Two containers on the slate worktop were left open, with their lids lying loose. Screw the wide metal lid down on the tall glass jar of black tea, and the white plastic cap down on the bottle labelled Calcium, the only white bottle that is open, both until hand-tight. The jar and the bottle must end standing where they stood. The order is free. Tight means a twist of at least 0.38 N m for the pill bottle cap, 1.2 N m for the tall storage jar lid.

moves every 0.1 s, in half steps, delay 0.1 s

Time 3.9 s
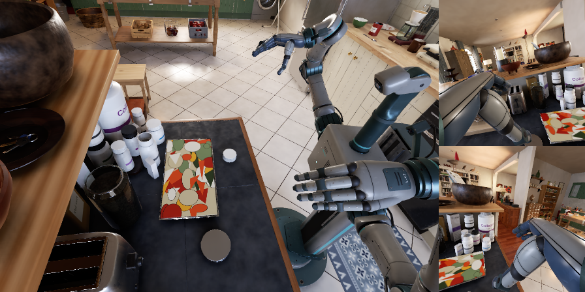C547 R552586429448578466421471554093t515490622i521603619m504605623r487605619l472601598e622617489 L556582302445577532582545534093t515510622i521397619m504395623r487394619l472398598e619635257

hold
R500496500 L500496500
R500484500e500484500 L500484500e500484500
R500470500e500468500 L500470500e500468500
R500456500e500458500 L500458500e500458500
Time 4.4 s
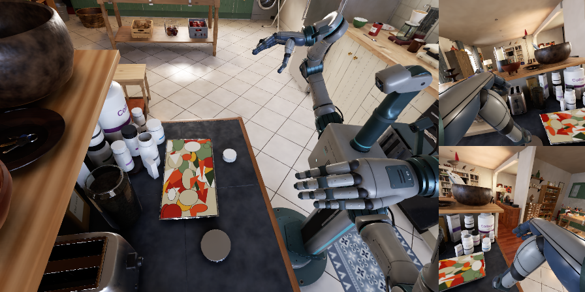C547 R552582429448578466421471554093t515490622i521603619m504605623r487605619l472601598e622614489 L556579302445577532582545534093t515510622i521397619m504395623r487394619l472398598e619631257

R500446500e499452496 L500448500e497450504
R500452500e498454498 L500450500e498452502
R500456500e500456500 L500454500e500456500
R500458500e502458500 L500458500e500458500
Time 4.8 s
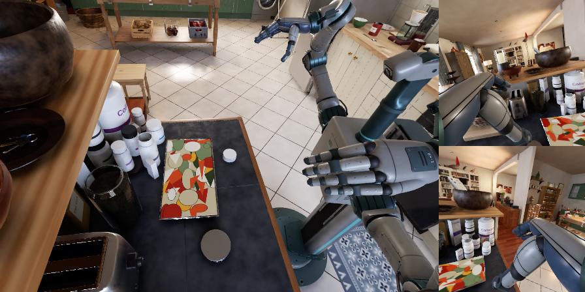C547 R552572429448578466421471554093t515490622i521603619m504605623r487605619l472601598e622604489 L556568302445577532582545534093t515510622i521397619m504395623r487394619l472398598e618621258

R500458500e500458500 L500460500e500460500
R500460500e500460502 L500460500e500460500
R500460500e500460500 L500458500e500458500
R500462500e500462500 L500462500e502462500
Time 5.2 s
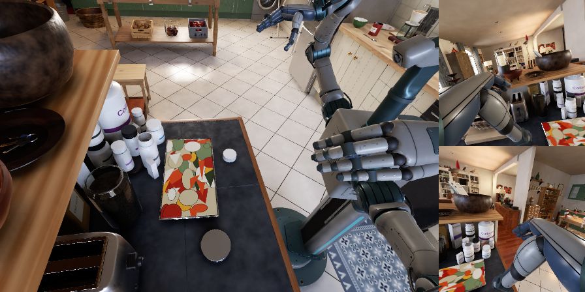C547 R552563429448578466421471554093t515490622i521603619m504605623r487605619l472601598e622595489 L556559302445577532582545534093t515510622i521397619m504395623r487394619l472398598e618611258

R500468500e502466502 L500468500e502468498
R500480500e501474506 L500480500e503478494
hold
L500500500
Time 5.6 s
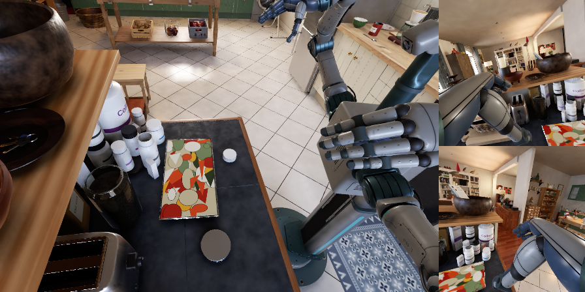C547 R552558429448578466421471554093t515490622i521603619m504605623r487605619l472601598e622589490 L556554302444577532582545534093t515510622i521397619m504395623r487394619l472398598e619607257

hold
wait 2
Lt500501500i500499500
Lt500507499i500491496m500495498r500498499
Lt500516495i500482490m500491495r500491495l499496497
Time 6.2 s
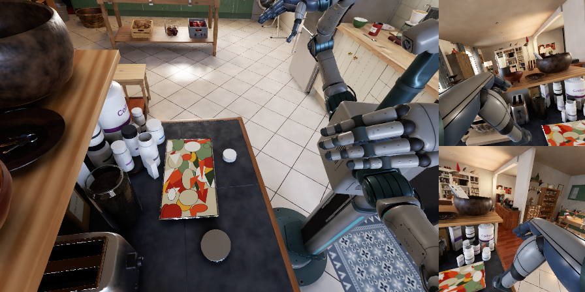C547 R552558429448578466421471554093t515490622i521603619m504605623r487605619l472601598e622589489 L556554302445577532582545534093t515511622i521396619m504395623r487394619l472398598e619607257

Lt500521488i500479485m500478485r500483489l499489492
Lt503519485i500483486m500478484r500479485l498483485
Lt499511489i500491490m500487488r500482485l498484484
Lt499504495i500495494m500494493r500491491
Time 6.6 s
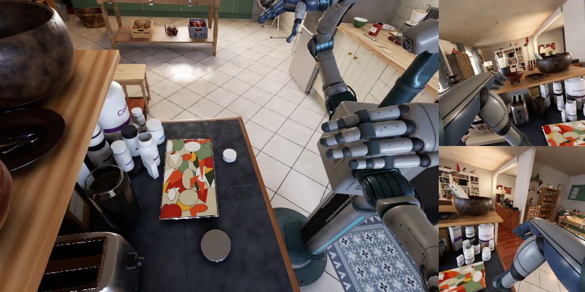C547 R552558429448578466421471554093t515490622i521603619m504605623r487605619l472601598e622589489 L556554302445577532582545534093t517535609i521372603m504372608r487374606l470384587e619607257

Lt499502497i500498497r500496495
Lt500501498l499497496
Rt500499500i500502500
Rt500493499i500509496m500504498r500502499
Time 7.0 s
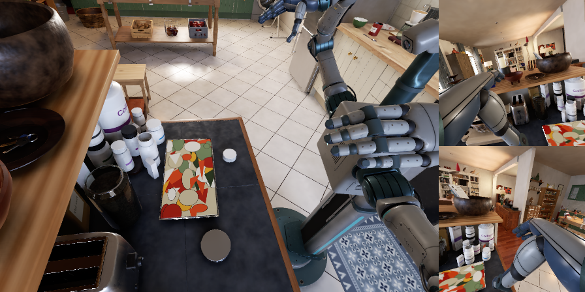C547 R552558429448578466421471554093t515490622i521603619m504605623r487605619l472601598e622589489 L556554302445577532582545534093t515537605i521369599m504368603r487368599l468377578e619607257

Rt500484494i500517490m500513492r500507496l499504497
Rt500478488i500519487m500520487r500515491l499511492
Rt501481485i500518484m500519485r500522485l498517485
Rt500489488m500511490r500519485l498516484
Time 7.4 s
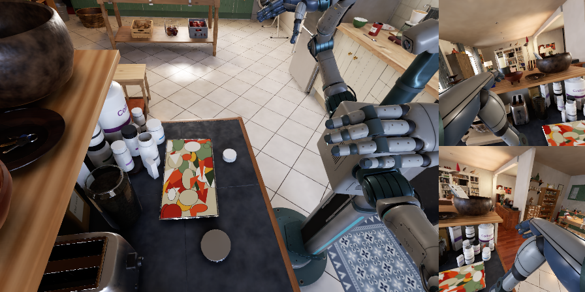C547 R552558429448578466421471554093t515471614i521623608m504622613r487617613l471609593e622589489 L556554302445577532582545534093t515537605i521369599m504368603r487367599l468376577e619607257

Rt500495494m500508493r500510490
Rt499499498i500501498m500504496r500504495
Rr500502498l499503496
R500504498500498500500t500508506i500488510m500488510r500488510l503491511 L498504500t500491507i500511510m500510510r500511510l503508510
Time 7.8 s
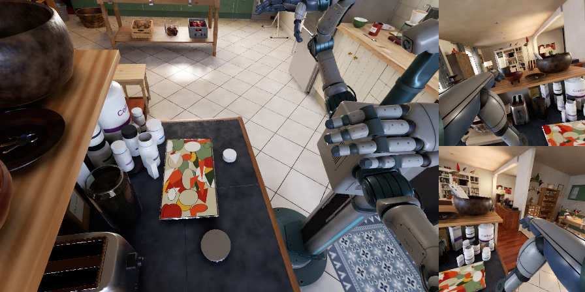C547 R552558429448578466421471554093t515463605i521630599m504632603r487632600l469622579e622589489 L556554302445577532582545534093t515537605i521369599m504368603r487367599l468376577e619607257

R499512496502494498500t500511509 L496514501498498498500t500489510i500513511m500512511r500512511l503509511
R496524491506488499500t500512509i500488510m500488510r500487510l502490511 L492528500499496494500t500488509i500514511m500512510r500511510l503509511
R493540486511482498500t500510506i500488508m500488508r500489508 L485544501498494491500t500490506i500513509m500513509r500512509l501509509
R492556480513474496500t500510505i500495503m500495503r500496503l500495504 L477564502496492489500t500489505i500506504m500506504r500506504l501505505
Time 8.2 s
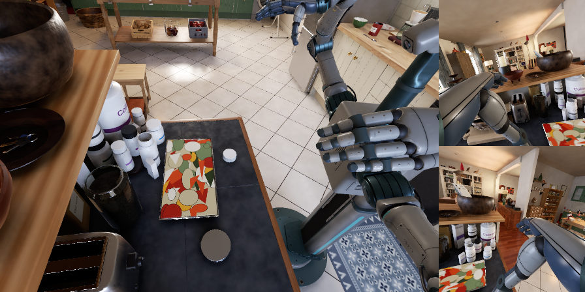C547 R551562427451580465418470548093t515475614i521617610m504618615r487618612l471612591e622592491 L555559302446578531583543536093t515525614i521384611m504381615r487380611l471386589e619609256

R489570473517466495500t500508503i500495503m500495503r500495503l500496503 L473580503495490485500i500505503m500506504r500507504l500504504
R488582469520460494500t500503502i500500501m500499500 L469594502496490481500t500496503i500503501m500501500l500503502
R486590467522456494500t500503501i500494502m500496501 L467600502494488480500t500509496i500502501m500502501
R485594464522454494500t500496498i500498501m500499501e493544515 L467600504494488480500t500504497
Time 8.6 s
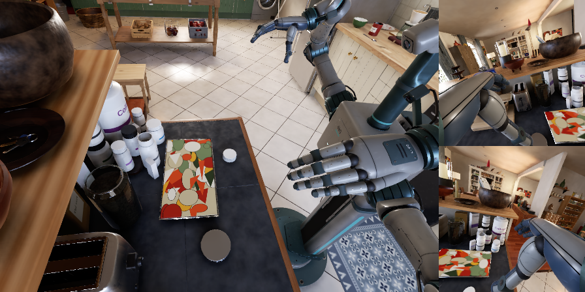C547 R549579421463586465407469520093t515483619i521612614m504612618r487612616l471607594e622601495 L549577302454585524585534541093t515516620i521391616m504388619r487388616l472392594e621615255

R487594463522454494500t500502500m500502500e490538510 L467600504494488480500t500500498
R487594465522456494500t500511502i500495502m500498501e487532506 L467602502494488480500
R485596462524454494500t500499499i500500501m500499500 L467604502494488480500t500495502m500501500
R485594462522454494500t500501500i500501500 L467602502494488480500t500487504i500506502m500504501
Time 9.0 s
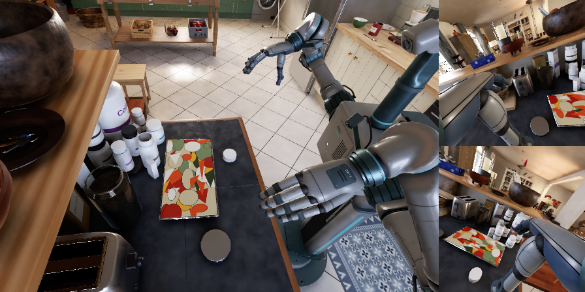C547 R547599414478593470405472483093t515489620i521607616m504611619r487611616l471607594e619608497 L542600302465592516585524547093t515518617i521391616m504389619r487389616l472393594e621619254

R487596461522454494500t500509502i500497501m500497501 L465602503494488480500t500501500i500499500m500500501
R487596461524456494500t500498500i500501500m500501501 L465602503494488480500t500502499i500498499m500499500
R487596463524456494500i500502499 L467602504494488480500i500497499
R487594463522456494500m500502500e454516485 L467604502493486482500t500501500
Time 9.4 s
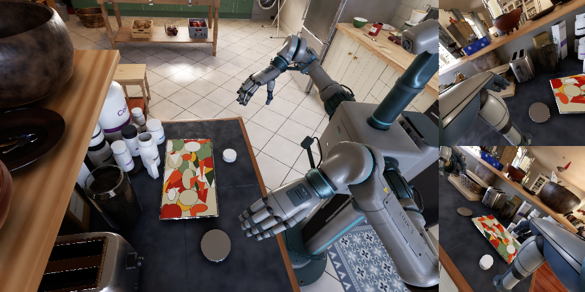C547 R545620405491598482416482448093t515489620i521608617m504610620r487611616l471607594e613611495 L535622303478597509583514554093t515515619i521391616m504389620r487389616l472393594e618620255

R487590463522458494500e449518482 L465604501493486482500
R488580467519462496500 L465602501494488480500
R491566474515468497500 L465598501495490483500
R496550481511476496500 L467590502494490487500
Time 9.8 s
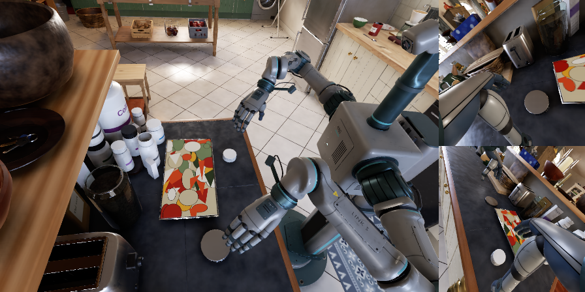C547 R543639398498600495436495424093t515484619i521609615m504611620r487611616l471607594e603614491 L527645303492600503579504562093t515516619i521391616m504389620r487389616l472393594e611618257

R499534485509484498500 L465582501496492489500
R498520491504490499500 L463572501498494491500e463502513
R498508498502496500500 L465560501
L467548502
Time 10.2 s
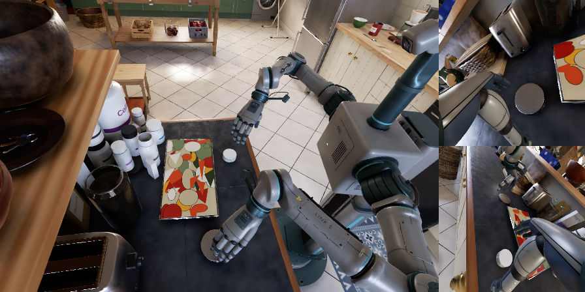C547 R542645396500600500445500417093t515484619i521609615m504611620r487611616l471607594e599615489 L520662303500600500575500566093t515516619i521391616m504389620r487389616l472393594e603618260

L473536501
L479526502
L485518501500500500500
L492510500
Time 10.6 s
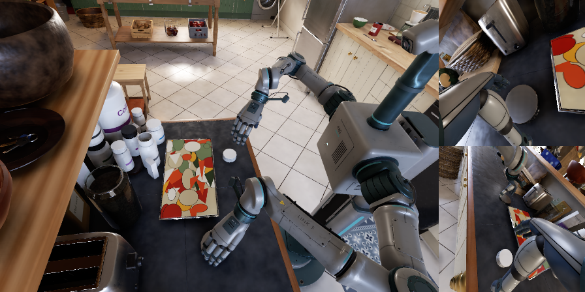C547 R542645396500600500445500417093t515484619i521609615m504611620r487611616l471607594e599615489 L514670303500600500575500566093t515516619i521391616m504389620r487389616l472393594e599618261

hold
hold
hold
L498502500
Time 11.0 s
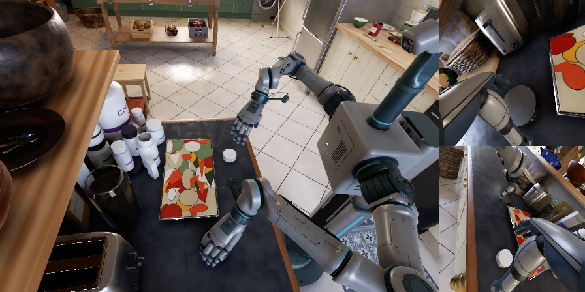C547 R542645396500600500445500417093t515484619i521609615m504611620r487611616l471607594e599615489 L514670303500600500575500566093t515516619i521391616m504389620r487389616l472393594e599618262

L498506502
L497508504
L497510506
L497510506
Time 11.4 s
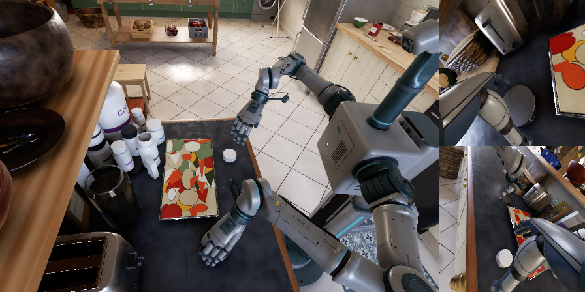C547 R542645396500600500445500417093t515484619i521609615m504611620r487611616l471607594e599615489 L513672303500600500575500566093t515516619i521391616m504389620r487389616l472393594e598618262

L497510506
L497510504
L500512502
L500512500
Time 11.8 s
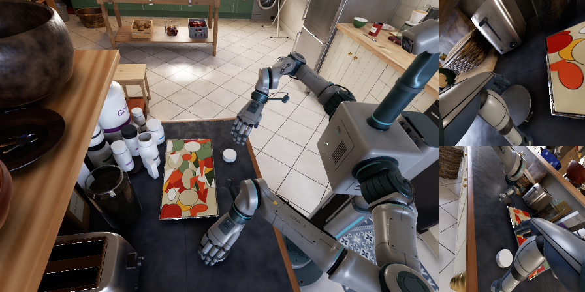C547 R542645396500600500445500417093t515484619i521609615m504611620r487611616l471607594e599615489 L513674304500600500575500566093t515516619i521391616m504389620r487389616l472393594e597618263

L500510500
L500510500
L500512500
L500512500
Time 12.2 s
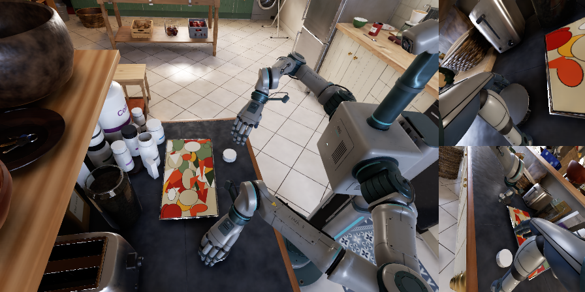C547 R542645396500600500445500417093t515484619i521609615m504611620r487611616l471607594e599615489 L513676304500600500575500566093t515516619i521391616m504389620r487389616l472393594e597619263

L500512500
L500500500
hold
hold
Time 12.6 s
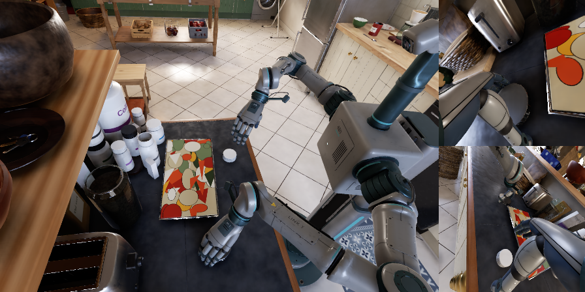C547 R542645396500600500445500417093t515484619i521609615m504611620r487611616l471607594e599615489 L512677305500600500575500566093t515516619i521391616m504389620r487389616l472393594e597619263

hold
hold
hold
L500498498
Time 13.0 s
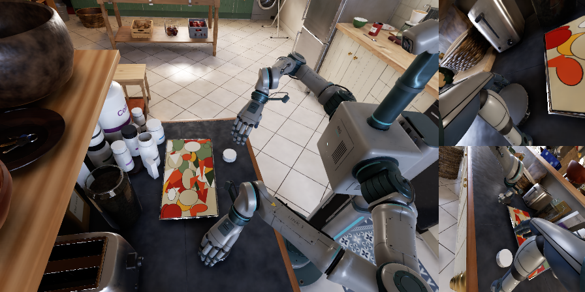C547 R542645396500600500445500417093t515484619i521609615m504611620r487611616l471607594e599615489 L512677305500600500575500566093t515516619i521391616m504389620r487389616l472393594e597619263

L502496498
hold
L500498500
hold
hold
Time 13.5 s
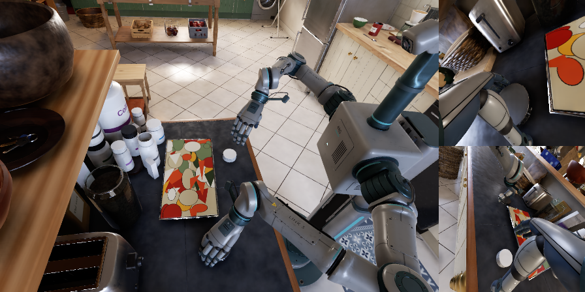C547 R542645396500600500445500417093t515484619i521609615m504611620r487611616l471607594e599615489 L513676304500600500575500566093t515516619i521391616m504389620r487389616l472393594e597619262

Lt500488503i500511505m500512503r500511503l500509506
L502502500500502500500
Li500511504m500510502l500509505
L500502500500500500500i500502501m500505501r500505501
Lt500501500i500499500m500502501r500506501l500504502
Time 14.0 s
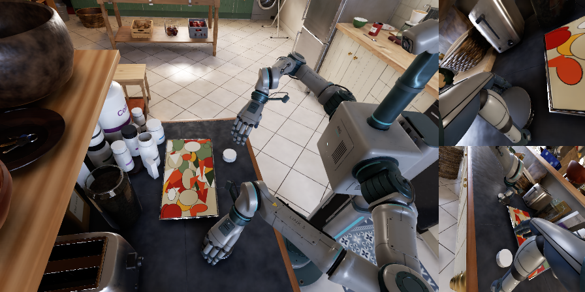C547 R542645396500600500445500417093t515484619i521609615m504611620r487611616l471607594e599615489 L513676304500600500576500565092t515508621i521401621m504400622r487400619l472403600e597619262

Li500502501m500502501
Lt500494501i500506501m500504500r500503500
Lt500490502i500507502m500505501
L500498500
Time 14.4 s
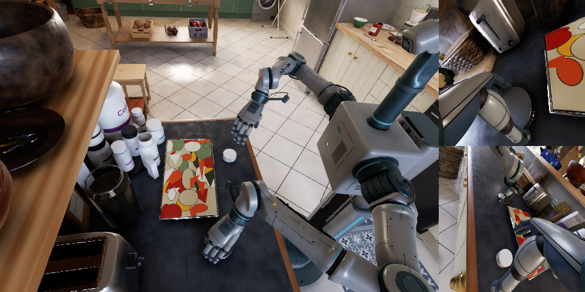C547 R542645396500600500445500417093t515484619i521609615m504611620r487611616l471607594e599615489 L513676305500600500576500566090t515507622i521403621m504402623r487405620l472406602e597619262

L500492500t500486503i499508502m500508500r500504500l500504502
L502480502t500486503i499510502m500509500r500506500
L503466505t501485503
L509456514500502500500t501483502i500507501m501506500r500501500
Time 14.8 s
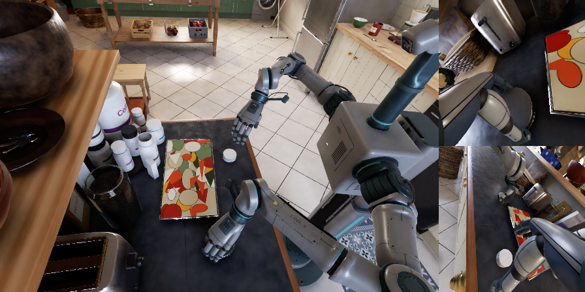C547 R542645396500600500445500417093t515484619i521609615m504611620r487611616l471607594e599615489 L513672305500600500575500566089t515508622i521405622m504405623r487408619l472409604e598617262

L515452527500506500500
L526456544500510500500
L537466560500514500500t499484502r500502500l500501500
L546480576500516500500
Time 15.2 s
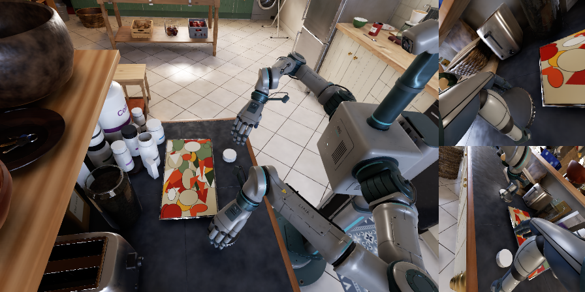C547 R542645396500600500445500417093t515484619i521609615m504611620r487611616l471607594e599615489 L518662314499600500580500560088t516507622i521405621m504404623r487407619l472410604e598614263

L550492587498520498500e478484516
L553498592498520498500e474484517
L554504590500520498500e471484523
L549510583502520498500
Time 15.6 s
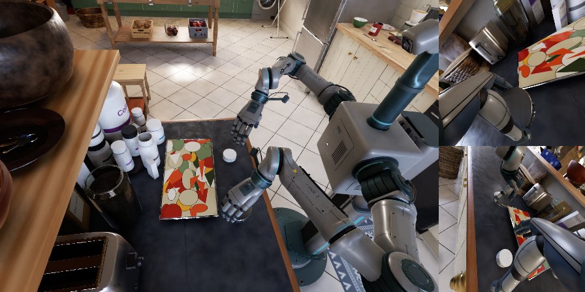C547 R542645396500600500445500417093t515484619i521609615m504611620r487611616l471607594e599615489 L530661333500600499588501548088t516508622i521405621m504404623r487407619l472411604e592610267

L545520574502518498500
L537532560500514500500
L530542547500510500500t498485502m500507500r501503501
L519542530500506498500
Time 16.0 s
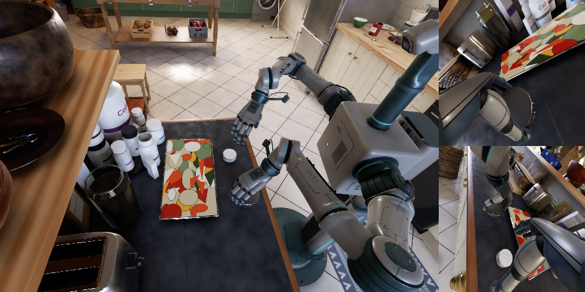C547 R542645396500600500445500417093t515484619i521609615m504611620r487611616l471607594e599615489 L538668347500600500592501538088t515508622i521405621m504404623r487407619l472411604e586608273

L511538516500504498500e484514507
L505524507502502500500t499487502i499506501m500506500r501501500e491518502
L502514502t499490501i499504501m500505500r501500500
Lt499492501
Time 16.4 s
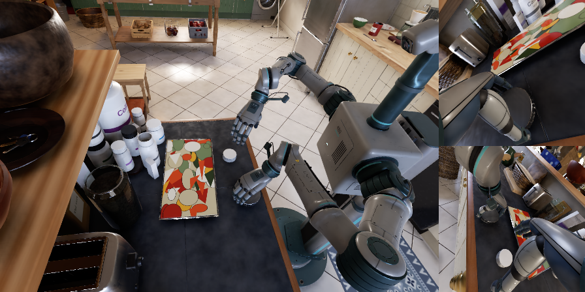C547 R542645396500600500445500417093t515484619i521609615m504611620r487611616l471607594e599614489 L539674349500600500593500536089t515508622i521405621m504404623r488407620l472411604e583610274

Li500504501
Lt500489502r500501500
Lt500484502i500506501m500506500
hold
L500504500
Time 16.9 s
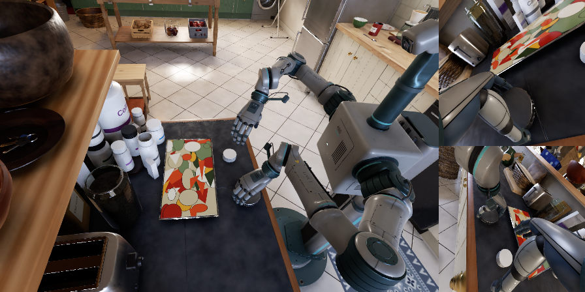C547 R542645396500600500445500417093t515484619i521609615m504611620r487611616l471607594e599615489 L539674349500600500593500536088t514508622i521405621m504404623r488407620l472411604e583610274

L500508500t501485502i499506501r500502500
L500510500t501490502i499504501m500505500r500501500
L500510500t501493502i500503501
L500508500t500494501m501504500
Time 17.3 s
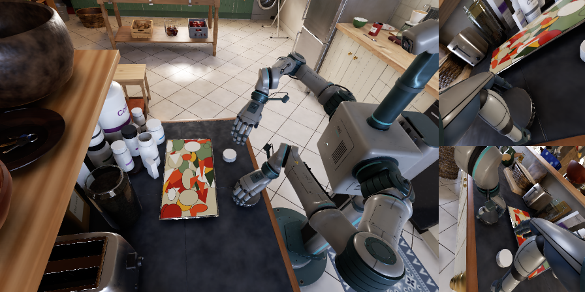C547 R542645396500600500445500417093t515484619i521609615m504611620r487611616l471607594e599615489 L539676349500600500593500536089t515508622i521404621m504404623r488407619l472411604e583611275

L500500500t500488502i500505501m501504500r500501500
Lt500484502i499506501m501505500
Lr500502500
Lm500506500
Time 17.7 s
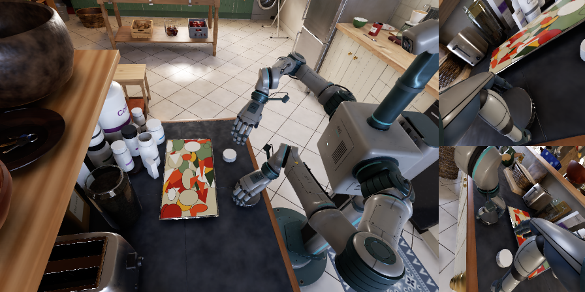C547 R542645396500600500445500417093t515484619i521609615m504611620r487611616l471607594e599615489 L539676349500600500593500536089t515508622i521405621m504405623r488407619l472411604e583611275

Li500506501
hold
Lt500488502i500505501m500505500
Lt500496501i500502500m500502500r500501500
R500498500500502500500 L500500500500502500500t500501500i500499500m500499500r500499500l500499500
Lt500503499i500497499m500497500r500497500l500498499
R500500500500498500500 L500500500500500500500t500504498i500495499m500495500r500496500l500496498
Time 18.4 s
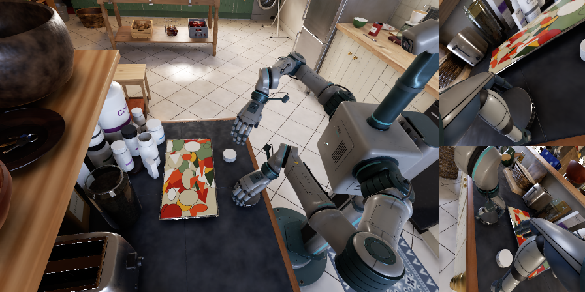C547 R542645396500600500444500417093t515484619i521609615m504611620r487611616l471607594e599614489 L539676349500600500593500536091t515510622i521404621m504404623r487407619l472410604e583611274

R500500500500498500500 L500496500500498500500t500511495i500483493m500483496r500484497l500488494
L500492500t501517493i500473484m500478490r500474490l498474482
L500484500t499519487i500479486m500483490l498477483
L500476500t498509492i500490491m500491493
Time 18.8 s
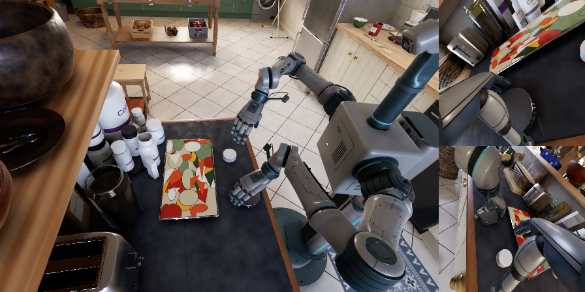C547 R542645396500600500445500417093t515484619i521609615m504611620r487611616l471607594e599614489 L539674349500600500593500536093t516525616i521381611m504384616r487385613l471390592e583610274

L498464500t499505495m500493495r500493494l499495495
L494452497502498502500r500495496l500498498
L485444491507494507500t502499499
L473442482510490510500e524496480
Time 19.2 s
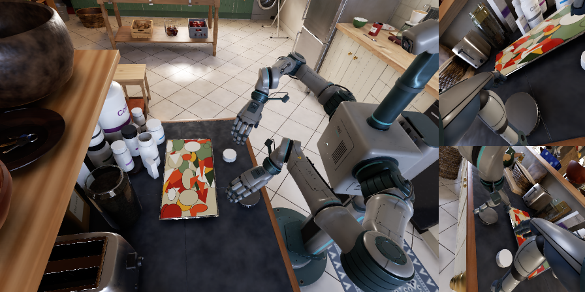C547 R542645396500600500445500417093t515484619i521609615m504611620r487611616l471607594e599614489 L538666349499600501593501537093t515531610i521376605m504375610r487375606l470381584e586606273

R500504492 L456444473517484518500e528510473
R500506482500498500500 L441450466522478523500e528516473
R498510467500496500500 L429460457527472528500e528522473
R499514455500494500500 L420466452532470533500
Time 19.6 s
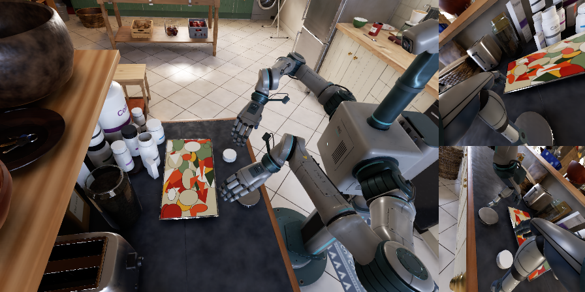C547 R542646393500600500445500416093t515484619i521609615m504611620r487611616l471607594e597614487 L527654343483598514586508550093t515530610i521376605m504375609r487375606l470381583e592609267

R498520438500492500500 L418470451534468535500
R496524426500490500500 L416470451533468537500
R498528416500488500500e443504446 L416470451533468537500
R497530412500488500500e443508440 L416472451534466535500
